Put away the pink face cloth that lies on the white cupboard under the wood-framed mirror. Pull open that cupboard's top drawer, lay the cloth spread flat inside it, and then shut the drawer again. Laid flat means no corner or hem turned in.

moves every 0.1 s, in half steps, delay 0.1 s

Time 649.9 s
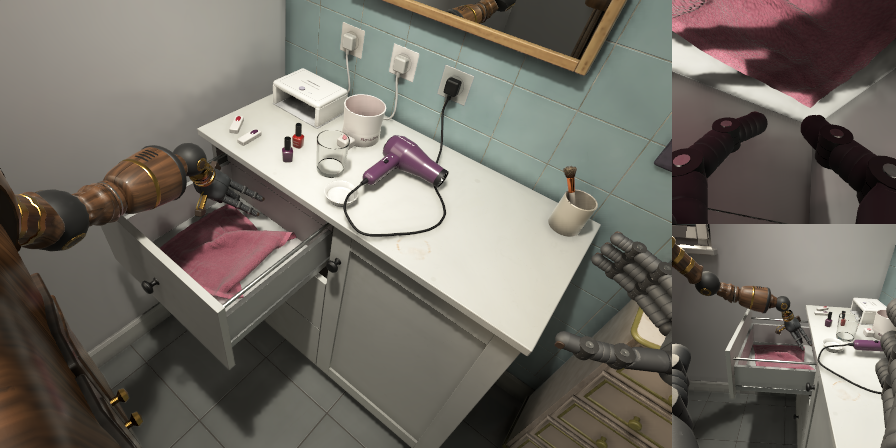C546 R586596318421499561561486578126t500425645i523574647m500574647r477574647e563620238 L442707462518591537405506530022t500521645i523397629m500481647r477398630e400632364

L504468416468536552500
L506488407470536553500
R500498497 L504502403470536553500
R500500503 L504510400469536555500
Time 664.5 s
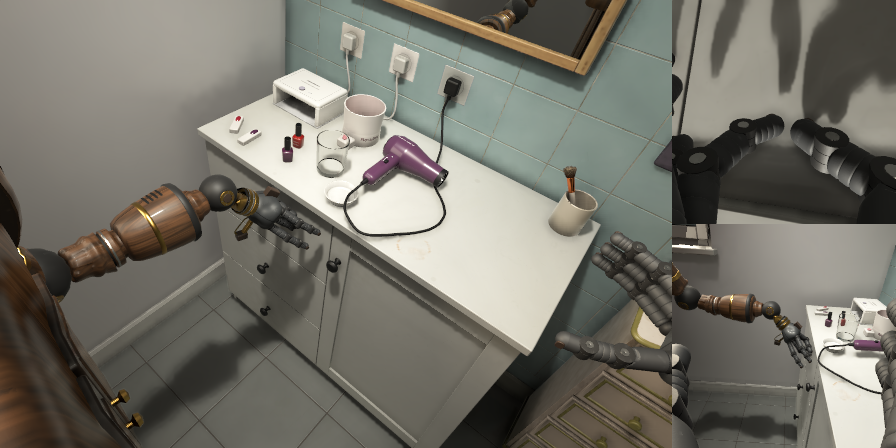C546 R586596318421499561561486578126t500425645i523574647m500574647r477574647e563620238 L493688430566564539449500586004t500514639i523425646m500492645r477425646e397645344

Lt500478488i500499499m500533472r500498499
Lt500485492i500507503m500524482r500507503
Lt500491496m500516489
L504500498t500497499i500507503m500508495r500507503
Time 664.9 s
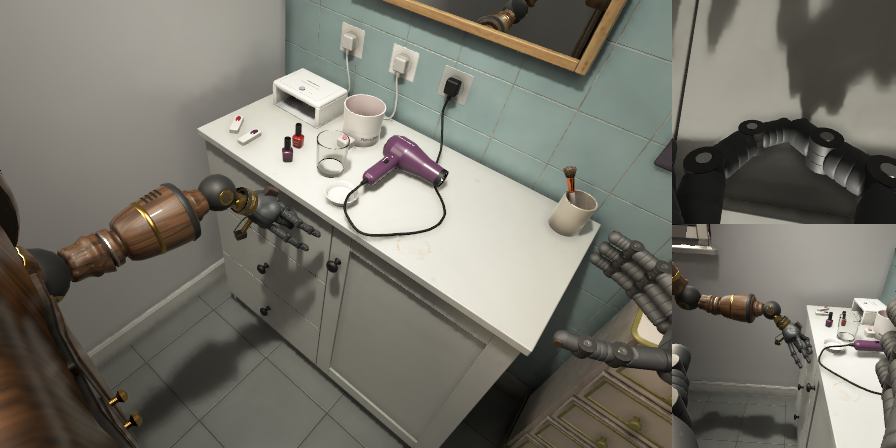C546 R586596318421499561560486578126t500425645i523574647m500574647r477574647e563620238 L492688431566564539449500586000t500511639i523419644m500500641r477418643e397645344

Lt500504501i500507503m500500501r500507503
Lt500510504i500507503m500491505r500507503
Li500498499r500498499
R499500502 Lt500503501i500489495m500503498r500489495
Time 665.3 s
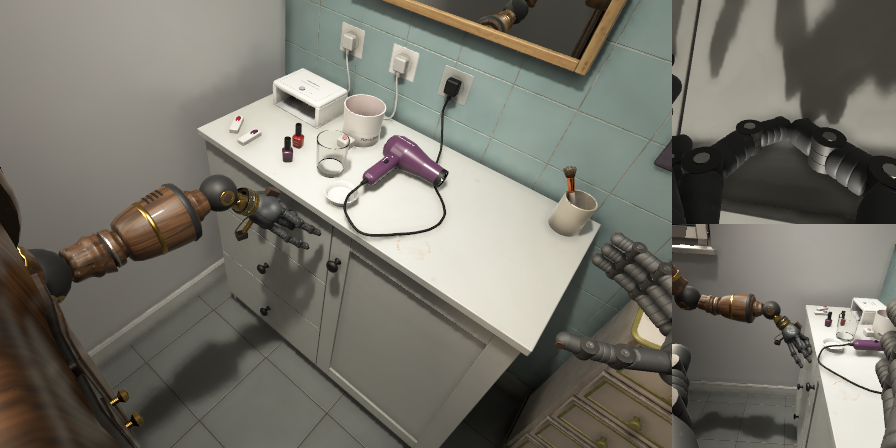C546 R586596317421499561561486578126t500425645i523574647m500574647r477574647e563620238 L493688430566564539449500586000t500513639i523427647m500497643r477427647e397645344

Lt500489495i500487494m500525483r500487494
Lt500477487i500492496m500538468r500492496
Li500499500m500531473r500499500
Lt500485492i500507503m500523483r500507503
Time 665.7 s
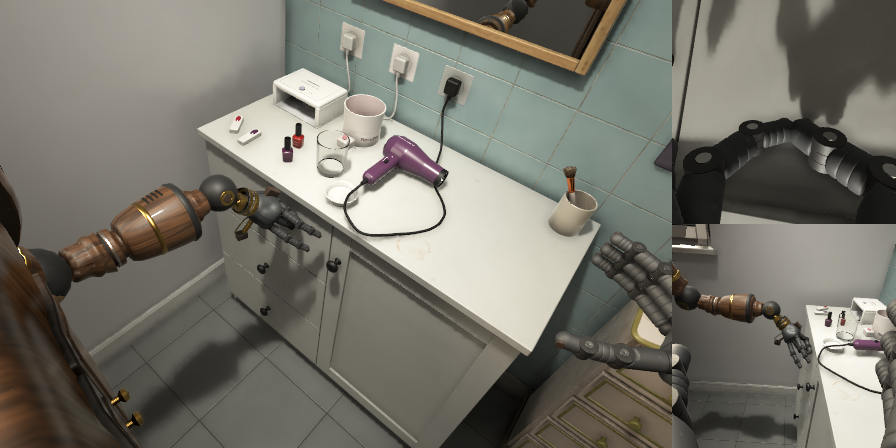C546 R586596318421499561561486578126t500425645i523574647m500574647r477574647e563620238 L493688430566564539449500586000t500512639i523417642m500500640r477417642e397645344

Lt500492496m500516490
Lt500498499i500507503m500508496r500507503
Lt500504502i500507503m500499501r500507503
Lt500510504i500507503m500491505r500507503
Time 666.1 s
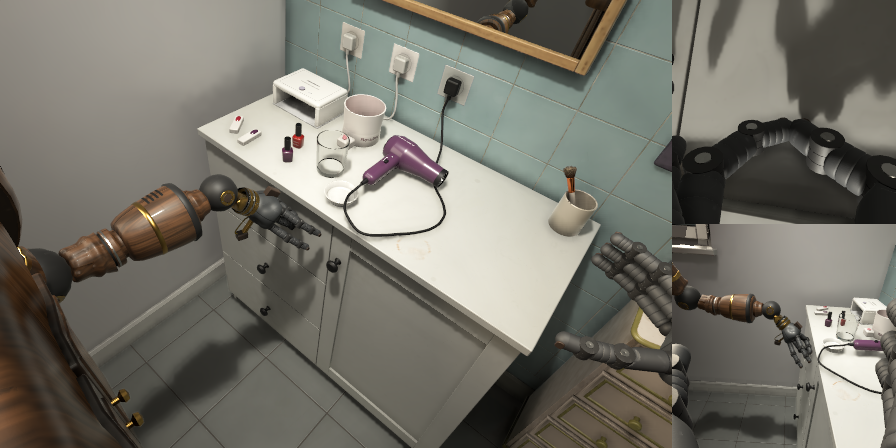C546 R586596318421499561561486578126t500425645i523574647m500574647r477574647e563620238 L493688430566564539449500586000t500511639i523423645m500499641r477423645e397645344

Li500498499r500499499
Lt500502501i500489495m500503499r500489495
Lt500488494i500487494m500525483r500487494
Lt500477487i500493497m500538468r500492497
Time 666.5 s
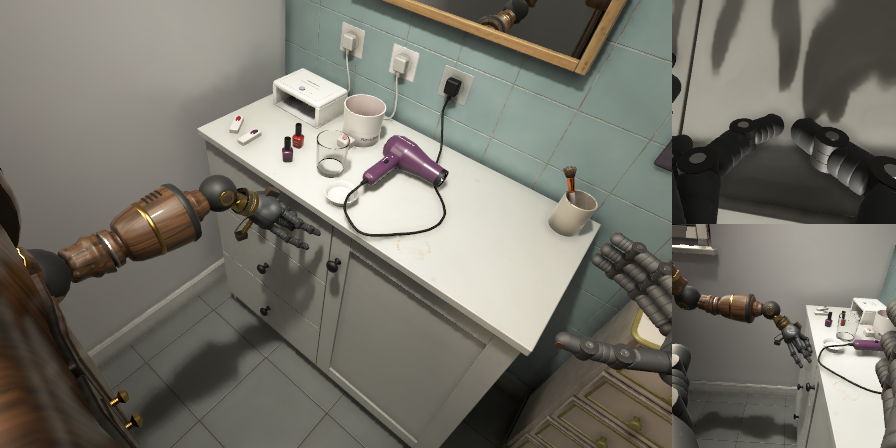C546 R586596318421499561561486578126t500425645i523574647m500574647r477574647e563620238 L493688430566564539449500586003t500514640i523424646m500493645r477424646e397645344

Li500499500m500531473r500499500
Lt500485492i500507503m500523482r500507503
Lt500492496m500516490
Lt500498499i500507503m500508496r500507503
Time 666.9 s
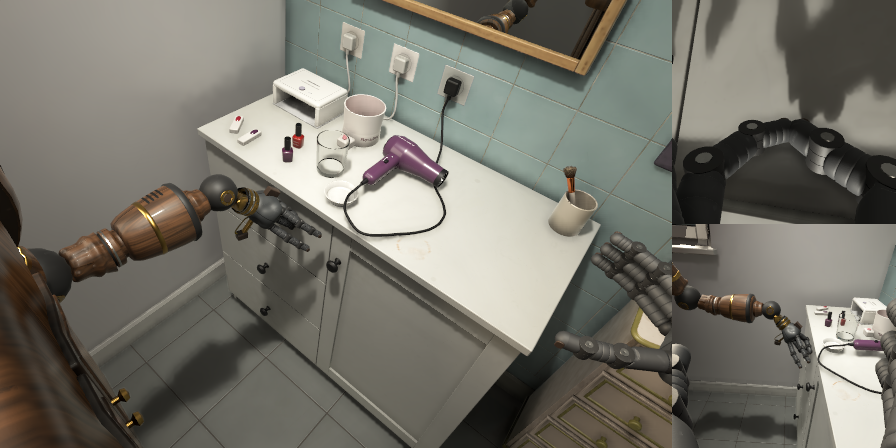C546 R586596318421499561561486578126t500425645i523574647m500574647r477574647e563620238 L493688430566564539449500586000t500511639i523418643m500500641r477418643e397645344

Lt500504502i500507503m500499501r500507503
Lt500510504i500507503m500491505r500507503
Li500498499r500499499
Lt500495499i500490495m500513493r500490495
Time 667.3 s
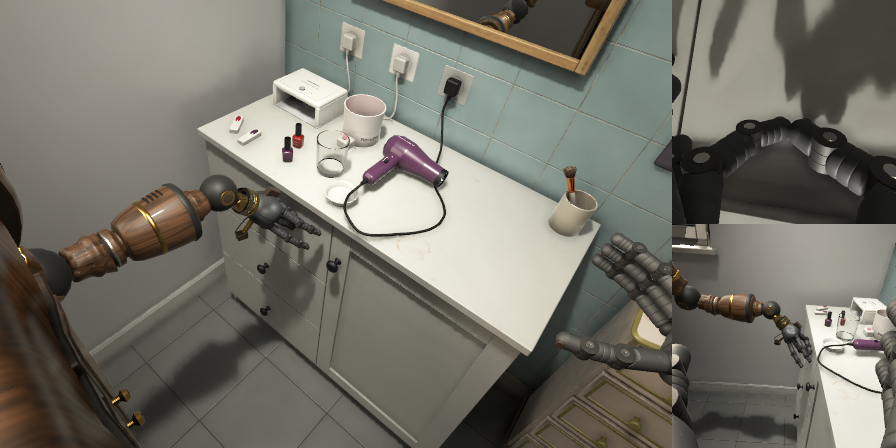C546 R586596317421499561561486578126t500425645i523574647m500574647r477574647e563620237 L493688430566564539449500586000t500513639i523427647m500497643r477427647e397645344

Lt500482491i500489495m500533476r500488495
Lt500475486i500494498m500537468r500494498
L497498500t500479488i500500501m500530474r500501500
L483494483t500489494i500497499m500518486r500498499
